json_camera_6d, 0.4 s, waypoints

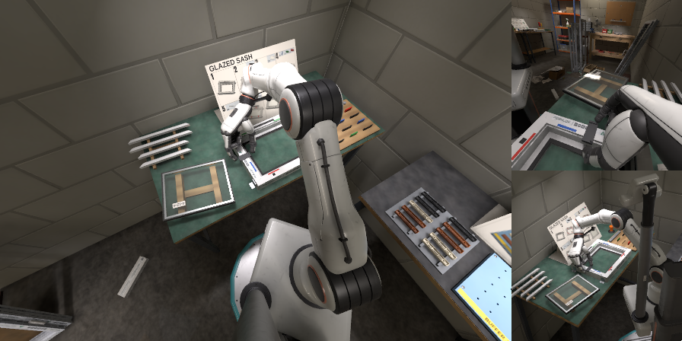R -52 -73 775, 22 81 54, -87 41 -26, 38, tips 21 26 176, 21 107 178, 9 62 106, -14 57 94, -31 56 84. Base. Camera 698, 0 -48 -88
{"arm": {"position": [-0.052, -0.073, 0.775], "rotation": [0.436, 0.412, -0.800, -0.871, 0.415, -0.262], "gripper": 0.038, "thumb": [0.021, 0.026, 0.176], "index": [0.021, 0.107, 0.178], "middle": [0.009, 0.062, 0.106], "ring": [-0.014, 0.057, 0.094], "little": [-0.031, 0.056, 0.084]}, "base": [0.000, 0.000, 0.000]}

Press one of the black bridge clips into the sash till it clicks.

{"arm": {"position": [-0.052, -0.073, 0.775], "rotation": [0.437, 0.417, -0.797, -0.872, 0.415, -0.261], "gripper": 0.027, "thumb": [0.021, 0.033, 0.176], "index": [0.021, 0.100, 0.178], "middle": [0.009, 0.062, 0.106], "ring": [-0.014, 0.057, 0.094], "little": [-0.030, 0.055, 0.084]}, "base": [0.000, 0.000, 0.000]}
